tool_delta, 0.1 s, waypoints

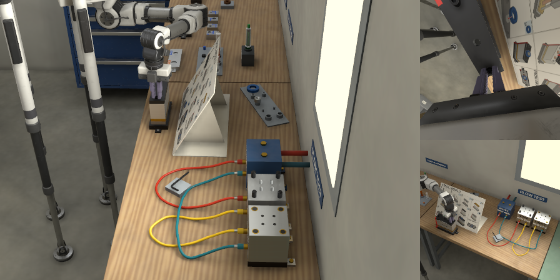R -208 1088 1760, 0 100 0, 98 0 -22, 12. Base. Camera 1230, -1 59 81, 100 1 0

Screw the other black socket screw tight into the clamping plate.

R500500499500500500510 B500500500
